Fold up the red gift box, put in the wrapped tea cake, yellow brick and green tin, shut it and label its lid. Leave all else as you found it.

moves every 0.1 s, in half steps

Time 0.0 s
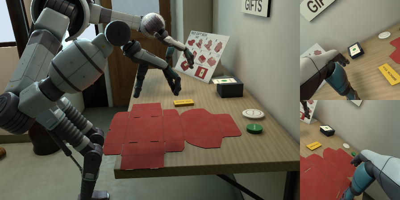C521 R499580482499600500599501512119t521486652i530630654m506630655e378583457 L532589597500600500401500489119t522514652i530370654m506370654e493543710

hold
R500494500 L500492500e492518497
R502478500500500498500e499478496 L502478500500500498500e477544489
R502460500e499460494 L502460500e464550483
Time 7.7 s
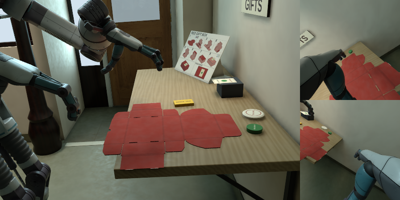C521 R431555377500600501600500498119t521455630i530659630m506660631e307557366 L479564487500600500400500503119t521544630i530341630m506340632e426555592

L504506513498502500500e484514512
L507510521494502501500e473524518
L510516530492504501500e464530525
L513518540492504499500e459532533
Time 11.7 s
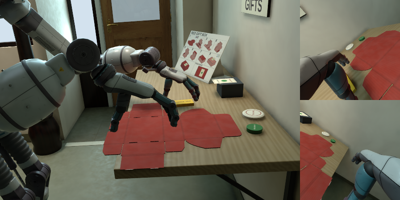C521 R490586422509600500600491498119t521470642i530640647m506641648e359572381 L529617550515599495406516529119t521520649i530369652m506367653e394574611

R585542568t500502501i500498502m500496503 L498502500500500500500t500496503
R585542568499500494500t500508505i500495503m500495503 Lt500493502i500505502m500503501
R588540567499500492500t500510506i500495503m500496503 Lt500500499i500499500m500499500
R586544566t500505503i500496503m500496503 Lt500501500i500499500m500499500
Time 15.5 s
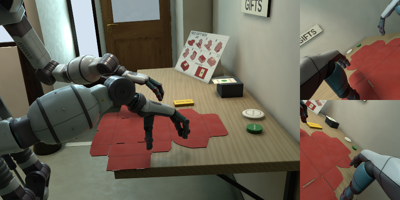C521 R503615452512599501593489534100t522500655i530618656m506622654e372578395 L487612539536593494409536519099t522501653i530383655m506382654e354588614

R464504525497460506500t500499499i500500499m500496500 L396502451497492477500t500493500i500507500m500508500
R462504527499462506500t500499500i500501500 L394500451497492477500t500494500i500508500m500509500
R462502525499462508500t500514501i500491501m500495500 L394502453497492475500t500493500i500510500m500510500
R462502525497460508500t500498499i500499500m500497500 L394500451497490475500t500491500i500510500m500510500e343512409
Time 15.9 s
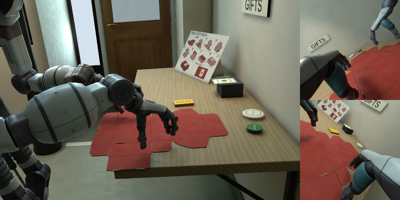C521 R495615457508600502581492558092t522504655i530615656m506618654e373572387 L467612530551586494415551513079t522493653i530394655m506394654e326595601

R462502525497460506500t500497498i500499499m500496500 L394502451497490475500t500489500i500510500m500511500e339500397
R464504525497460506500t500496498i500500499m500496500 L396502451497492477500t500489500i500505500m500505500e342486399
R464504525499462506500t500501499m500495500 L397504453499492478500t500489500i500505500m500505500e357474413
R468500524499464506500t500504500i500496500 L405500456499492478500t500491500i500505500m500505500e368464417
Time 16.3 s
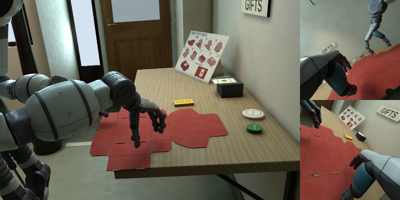C521 R488615462505600502562495578094t522500653i530615655m506613654e376568383 L447610520564577497424564507057t522479653i530402655m506402654e295593582

R477502517499476506500i500499500m500499500 L434504469498496486500t500498500i500505500e416472454
Rt500512501i500493501m500496500 L470504484499498494500t500498500i500505500m500505500e477488505
Rt500502500i500499500m500499500 Lt500496500m500501500e524502548
Rt500504500i500498500m500498500 Lt500501500i500501500e536504562
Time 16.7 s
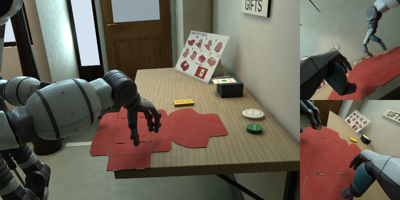C521 R486615464503600502557497582083t522507654i530611655m506610654e377566383 L441611517568574497427568506047t522475653i530408655m506407654e287589580

Rt500497499i500502499m500502500 Lt499500500i500501500m499500500e540504564
R498500500500498500500 Lt500491498i500507499m500504499e540502562
R487500506498488502500 L478512487499498494500t500498500i500502500m500502500e520496547
R478500515498476502500 L450530471498494486500t500497500i500504500m500504500e498490530
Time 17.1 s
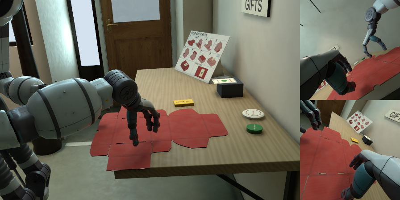C521 R484615465503600501552498585087t522505653i530612654m506612654e378566383 L439612516570572498429570504041t521472653i529411654m506409654e293590592

R475502517497476504500 L442534466498494484500t500500501m500504501e491492519
R487500508500486502500 L467518479t500499500i500501500m500499500e511498526
Lt501488498i500507499m500503499e532502535
Rt500502500i500499500 Lt500499500i501500500m500502500e541502540
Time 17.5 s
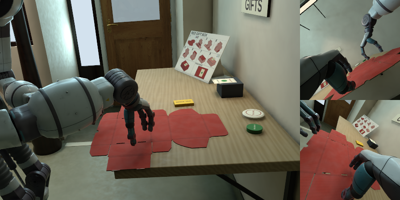C521 R482615466502600501544498590087t522505653i530612654m506612654e379565382 L433615512574567499433574502031t522466652i529417654m506412654e295589597

R495510507500492502500t500503500i500498500m500499500 L495528491499498496500t500496499i500503499m500503500e531504521
R482524516497480504500t500501500i500498500m500498500 L479566475498496488500t499505501i500497501m500500501e527510498
R478524513497480504500 L474568470498496486500e525512491
L486536484e519508497
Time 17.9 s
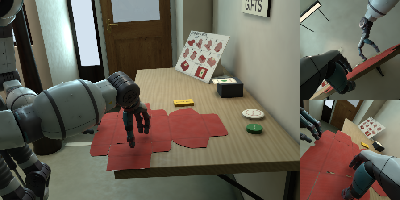C521 R478619469500600500534500594083t522506653i530610654m506610654e380566384 L430625508579561500439579500036t521470653i530414655m506413655e301590599

R498500500 Le508502501
hold
R500502502500500500500
hold
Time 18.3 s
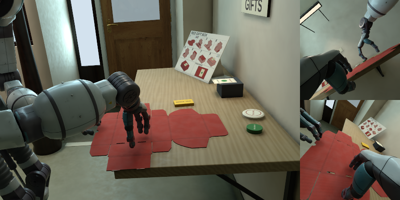C521 R478619469500600500534500594083t522506653i530610654m506610654e380566383 L430625508579561500439579500036t521470653i530414655m506413655e302591600

R500504500 L506500499
R498518500 L535498499
R496534499500502500500 L561492500
R496540499 L564472501500502500500
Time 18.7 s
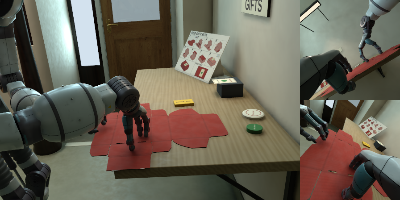C521 R478623469500600500535500594083t522506653i530609654m506610654e380567384 L438624508579561500439579500036t521470653i530414655m506413655e306592598

R500534498 L553454499500502502500
R498530498 L545434498499502506500
L549426499501500510500t501498500e517510482
L563432497501500510500t501495500e535514481
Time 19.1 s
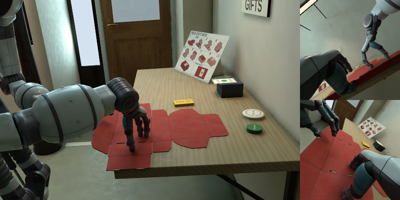C521 R478623469501600501535499594083t521506653i529609654m506609654e379567385 L446612508576565499435576501044t520478654i530414655m506413655e309594595

Rm500501501 L579448499501500508500t501492499
Rt500500501 L587472498499500506500t502489499
Rm500502501 L589492498499500506500t503488499
Ri501501501 L577510499499500506500t503488499
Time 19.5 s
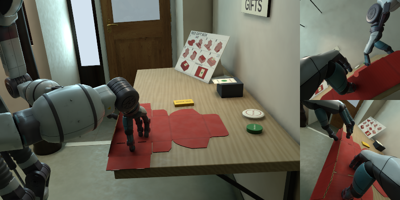C521 R478623469501600501535499593082t522506653i529609654m506609654e379567385 L462608508572569499431572501040t521474654i530414655m506413655e321597591

Ri501502501 L561514498499500506500t503488498e552508491
L536514499t502491498
Rt499500500 L512504502500500502500t500495500i500503500m500503500
L482498501500500512500i500506500m500506500
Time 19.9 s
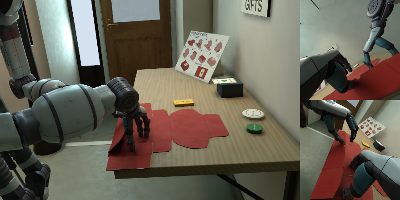C521 R478623469501600501536499593082t522507654i529609655m506609655e379567385 L466609508570572498428570501029t523464653i530415655m506415655e327598590

L457492502501500522500i500506500
L443500500502500529500t499499501i500507500m500506500
Rt499499500m500502501 L441514500502500529500t499502500i500502499m500501499e481496509
L441526500502498529500t500496499i500504499m500502499e482496510
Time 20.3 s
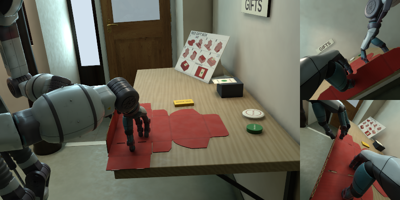C521 R478623469501600501536499593082t522507654i530609655m506609655e379567385 L453611508555584499416555501022t522463653i530422654m506420654e323597592

R498524498t499501500i501500500m500499500 L447528501500500526500t500494498i500504499m500502499e483496506
R499496496498500502500t500499500i500502500m501500500 L470516500501500518500t500493499i500505499m500503500e490498501
R505468493501502504500t500511500i500494500m500496500 L492506499501500508500t500495499m500502500e498500498
R522460487509510509500t501523499i500486500m500492499 Lt499502501i500500501m500501501
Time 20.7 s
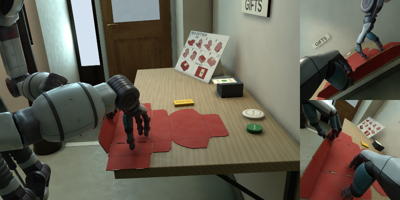C521 R479619468499600502537498593073t522513654i530606655m506607655e379567384 L448614508546589499411546501011t522456652i530427653m506423654e320597593

R537472481518520515500t501523498i500485499m500491499 Lt499501501i500501501m500504500
R541492480524524519500t500495500i500502500m500499500 Lt500500501i500502501m500504500
R546494476526526520500t499490501i500505500m500499501 Lt500497501i500505500m500505500
R546498476526526518500t499494501i500501500m500497501 Lt500496500i500505500m500504500
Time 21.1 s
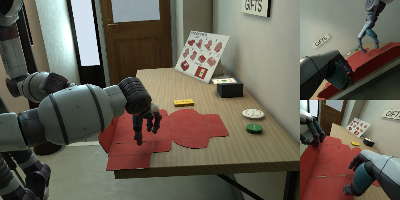C521 R488616464488597520553490584064t522517654i530602655m506602655e382566386 L448613508546589499411546501007t521456653i530430655m506428654e321597592

R543502478524526517500t500503500i500495500m500495500 Lt500496500i500506500m500505500
R542502478524524517500t500505500i500495500m500495500 Lt500495500i500505500m500505500
R542498478524524517500t500505500i500495500m500495500 Li500502500m500505500
R541502480524526519500t500504500i500495500m500495500 Lt500496499i500504499m500501500
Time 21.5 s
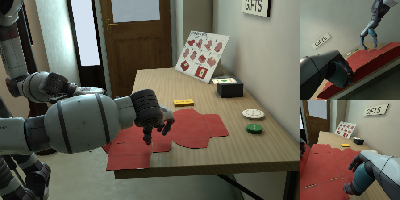C521 R496615461481590539568484571052t522523654i530595655m506595655e384568389 L447613508546589499411546501000t521454654i530433655m506433655e321597592

R542504478524526519500t500504500i500495500m500495500 Lt501485494i500512495m500503497
R542506478524526517500t500504500i500494500m500495500 Lt503475490i499518492m501507496
R542508478524526517500t500504500i500494500m500495500 Lt503472488i499520491m501508496
R541510480524526517500t500505500i500494500m500495500 Li499520491
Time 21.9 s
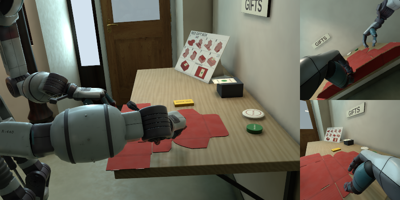C521 R504615457478581555581483557042t522527654i530589655m506589655e387570394 L448614508546589499411546501000t522452653i531435655m506434653e321597592

R541512480524526517500t500505500i500494500m500495500
R541516480524526517500t500505500i500494500m500495500
R541516480524526517500t499505500i500494500m500495500 Lm500508496
R539516479524526519500t499506500i500494500m500495500
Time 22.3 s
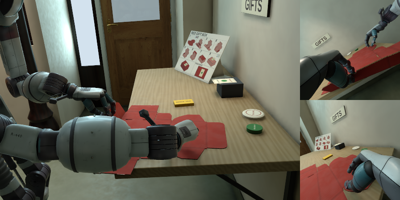C521 R514617453481565574592487536027t521534654i530580655m506582655e391571400 L447613508546589499411546501000t524453653i538438654m506432654e320597592

R539516479524526519500t500506500i500494500m500495500
R539516481524526517500t500506500i500495500m500495500
R541516481522526517500t500506500m500495500
R541516481522526517500t500506498i500496499m500498499
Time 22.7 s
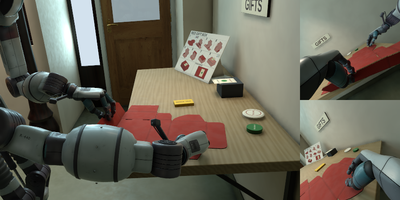C521 R522619449488549587598495517014t521541654i529574655m506576655e395572406 L447614508546589499411546501000t524453653i538438654m506432654e320597592

R537514483522524517500t501512496i500492497m500496498
R521510491t499500500i501500500m500498500 Lt501471488i491518492m501510495
R508502497504506503500t500496501i500503501
hold
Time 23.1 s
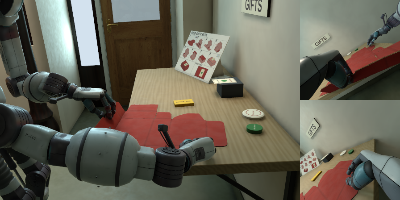C521 R526620447493541591600500508010t521543653i530573654m506574654e398571409 L448614508546589499411546501000t518453653i525437654m507433654e321597593

Lt508471488i502516493
hold
R500502500
R503502494 L498498498500496500500
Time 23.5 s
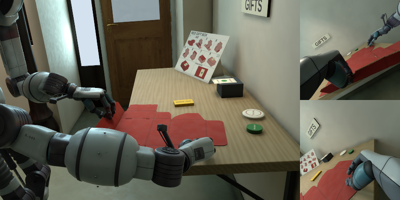C521 R526620447493541591600500508011t522542653i529573655m506574654e398572409 L447614508546589499411546501000t519452653i527436654m507433654e320597593

R508500485500498500500 L499492492500492500500
R510498483 L498490484500484500500
L499494478502476500500e498514431
L495504475502476500500e510512445
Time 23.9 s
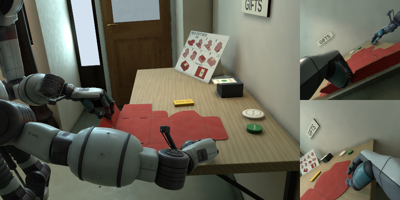C521 R528620445492541591600500509011t522542653i529574655m506574654e401570409 L447612505545589503411546492000t519452653i527436654m507433654e319599584

L499508482502482500500e519508468
L499510490500490500500e512504484
L500506498e507502493
Le500500498
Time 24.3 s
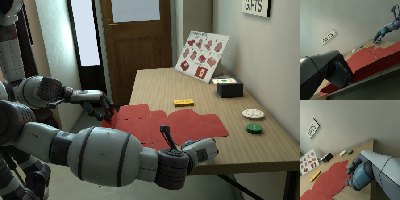C521 R528620445492541591600500509011t522542653i529574655m506574654e400570409 L447613503545589507413546485000t519452653i527436654m507433654e321600580

Lt509471487
hold
R499502494 L496508501502500498500
R500504486 L492516503501500492500
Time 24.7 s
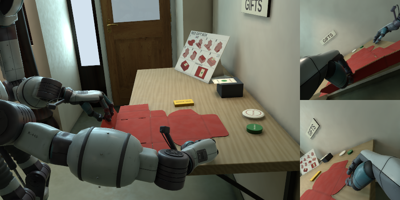C521 R528620444492541591600500509011t522542653i529574655m506574654e400570409 L446614503546588508413547485000t520452653i527436654m507433654e321599580

R502502484 L487522504500500488500
L485526504500500486500
L486528502500500484500
L486528500500500484500
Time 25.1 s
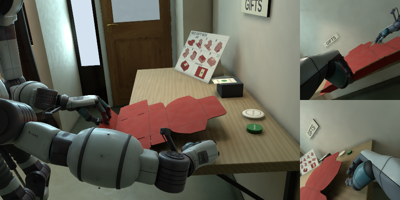C521 R528620443492541591600500509011t522542653i529574655m506574654e401569409 L444618503556583507419556485000t520453653i527436654m507433654e316598583

L490522501502500488500
hold
hold
R500502500 L500504500
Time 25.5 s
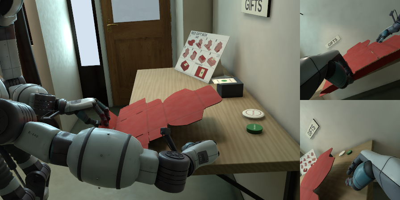C521 R528620443492541591600500509011t522542653i529574655m506574654e401569409 L443620503559580507421560486000t520453653i527436654m507433654e314598585

hold
hold
R504500529
R506502555e498508514
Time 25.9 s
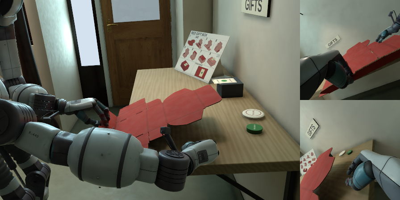C521 R528621446492541591600500509011t522542653i529574655m506574654e401569409 L443620503559580507421560486000t520453653i527436654m507434654e314597585

R508504574e499512520
R507502566 L502502502
R504504545 L506496501499500506500
L510488501500500512500
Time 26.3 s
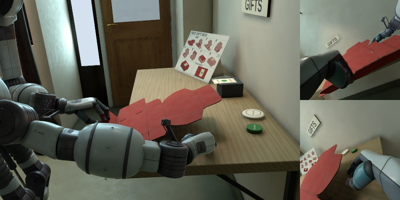C521 R529621457492541591600500509011t522542653i529574655m506574654e401572413 L443619503558581507420558486000t520453653i527436654m507434654e314598585

L514482500500498514500
L512482500500498514500t507477492i501513495m500506497
Lt502492498i501504498m500502499
L504496501t500501500i499500500m500500499
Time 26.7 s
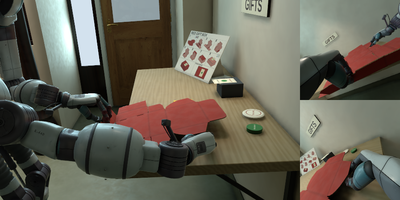C521 R529621457492541591600500509011t522542653i529574655m506574654e401572413 L445616503551586507416552485000t520454653i528435654m507433654e317598582

Li499499500m500499500
Lt500501500
Li500499500m500499500
Lt501502500i500497500m500497500
Lt501506499i500488500m500493500
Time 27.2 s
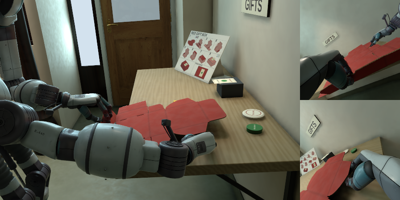C521 R529621457492541591600500509011t522542653i529574655m506574654e401572413 L445616503551586507416552485005t520456653i527432655m507430654e317599582

Lt501510500i501486500m500490501
Lt501511500i502487500m499488501
Lt501510500i502490500m499488500
Ri501500500 Lt501510500i501490500m499489500
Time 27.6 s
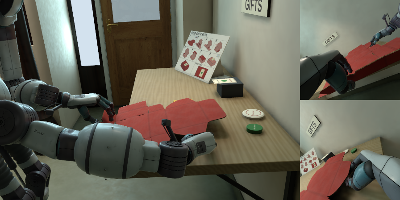C521 R529621457492541591600500509011t522542653i530574655m506574654e401572413 L445616503551586507416552485033t521469653i529416655m506415654e317599582

Lt500511500i501490500m500489500
Lt500510500i501490500m500490500
Lt500506500m500494500
hold
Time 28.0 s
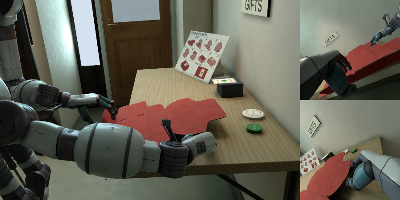C521 R529621457492541591600500509011t522542653i530574655m506574654e401572413 L445616503551586507416552485055t521480653i530404655m506404654e317599582

hold
Ri499500500
L500500500500502502500t500501500i500499500m500499500
L506504501501506510500t500504500i500495500m500495500
L514508500499512520500t500501500i500499500m500498500
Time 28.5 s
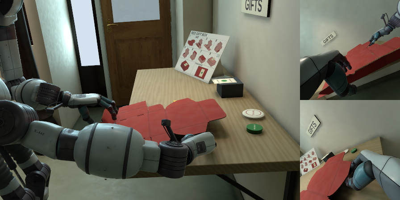C521 R529621457492541591600500509011t522542653i529574655m506574654e401572413 L445617503548588506413548487060t521482653i530402655m506401654e318599582

L520512501499514524500t500504500i500496500m500496500e546504519
R500500500 L518512501498516526500t500506500i500494500m500495500e552502519
L518512501498514526500t500509500i500491500m500491500e552502517
L520510499499514524500t500501500i499500500m500500501
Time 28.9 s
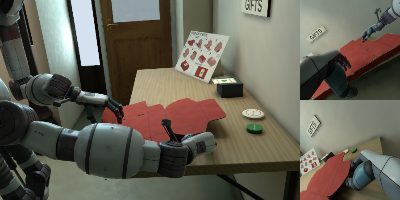C521 R529621457492541591600500509011t522542653i529574655m506574654e401572413 L449620503532595501405532496074t521489653i530395655m506394654e327599585

Ri501500500 L524518499499510518500t500501500i499500500m500499500
L528524500t500503500i500497500m500497500
L526528502t500508500i500492500m500492500
L518530501t500510500i500490500m500490500
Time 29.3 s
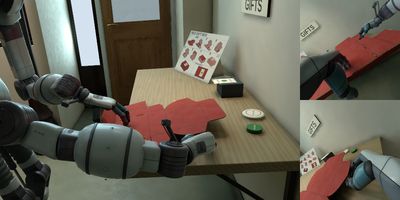C521 R529621457492541591600500509011t522542653i530574655m506574654e401572413 L454625503526597500403526500082t521494653i530390655m506391654e334599586

L512532500t500510500i500490500m500490500
L506536501m500490500
Ri499500500 L504532503m500491501
Lm500493502
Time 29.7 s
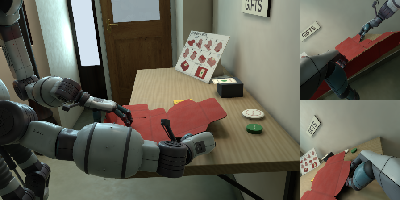C521 R529621457492541591600500509012t522542653i530574655m506574654e401572413 L454627503530595500405530500099t521502653i530382655m506383652e333599586

hold
Rt500500501 Lm500495503
R503500505500498500500
R506502527502492500500
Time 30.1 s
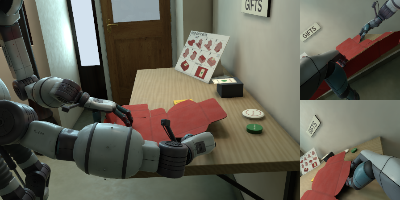C521 R529621457491541591600500510012t521542654i529574655m506574654e401572413 L454627503531595500405531500101t521502653i530381655m506379654e333599586

R511502554502486500500t500499500i501501500m500502500 Lm500499503
R514502571504484501500t500497500i501502500m500503500 Li501502500
R510500570502482500500t500498500i501500500m500501500 Lm501503502
R498492558500478502500t500495500i500503500m500503500 Lm501506502
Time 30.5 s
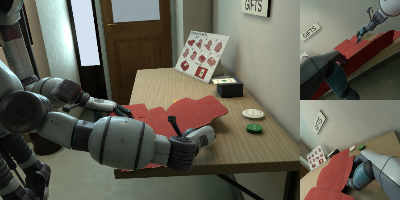C521 R530622471480538590598500521015t520541653i530576655m506576654e409568422 L455628503531595500405531499105t521502653i530380654m505374655e333599586

R484480544498474500500t501497500i500501500m500501500 Li500503500m502508501
R470472530496472499500t502493500i500505500m500504500 L498518498m502511501
R461472519494472499500t503495500i500502500m500501500 Li500504501m502512502
R462478513492478499500t504491500i500505499m500504500 Lm503514502
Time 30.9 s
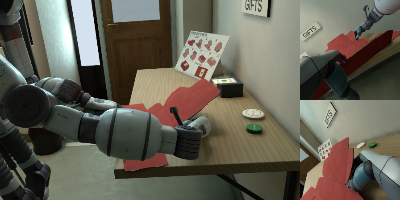C521 R523617476464541584592500539020t519539652i530580655m506579654e413565423 L455628503531595501405531499104t521502653i530381654m504374654e333599586

R468486510494488497500t505492501i500501500m500502500 Li499504501m503515501
R473494508494496499500t505487502i500504500m500505500 Li499504501m503516501
R475498509496502499500t505486502i500502500 Lm503515501
R475500509496504499500t504480502i500505500m500506500 Lm503514501
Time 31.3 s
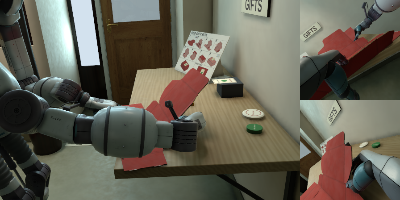C521 R519614476463544582591500542024t523539651i530584654m506584654e409567419 L455627503531595500405531499099t521502653i529385655m505380654e333599586

R472504510494506497500t503480503i500502500m500502500e452526469 Li501500500m503514501
R474506511494508497500t501476503i500504500m500504500 Li501498500m504512501
R468508512492510497500t499471502i500506500m500506500
R454504508490514497500t498468501i500510500m500509500 Li500497499m504509502
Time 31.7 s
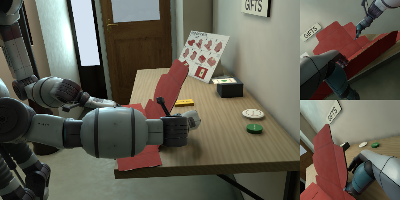C521 R515613477467549581593501538049t528521653i530590654m506590654e402571413 L455627503531595501405531498097t521502653i530384655m506385653e332599586

R441500502489516494500t496470499i500511500m500510500 Lm503508503
R432502497495514495500t495476497i500511500m500511500 Lm502507503
R436498495t498480497i500510500m500511500 Lm502506503
R440510496t500483497i500510500m500511500 Lm502506503
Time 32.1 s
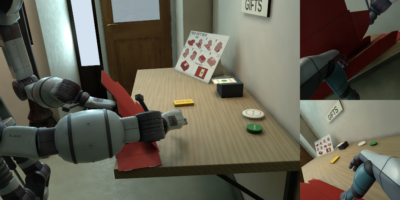C521 R502613477473553580595500531089t523495652i530604655m506604654e385577404 L455627503531595501405531499098t521502653i530382654m506385654e332599586

R452518495t501489498 Lm502505503
R493516493t499493498 Lm502504503
R534514491500500500500t498493498 Lm502502502
R556516477t495496499
